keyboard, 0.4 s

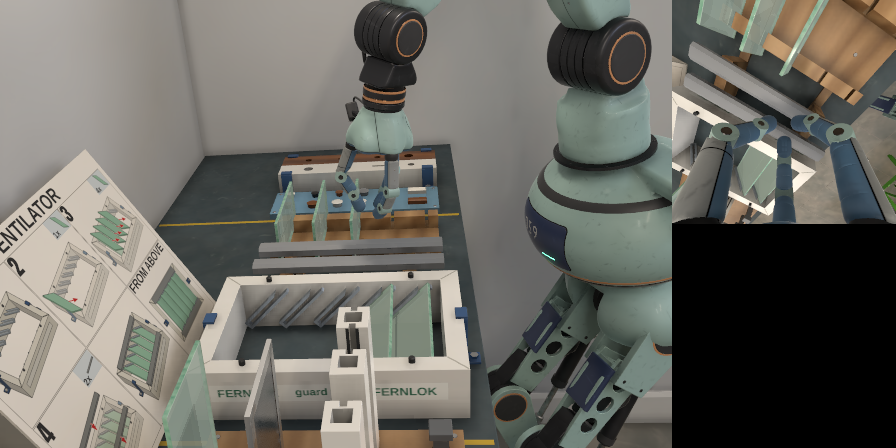R 18 448 992, -15 99 0, 98 15 -9, 20, tips 0 -18 147, 16 9 147, -16 9 147. Base. Camera 586, -4 43 90, 100 8 0

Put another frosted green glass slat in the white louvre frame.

> a19 f5 w90 l8
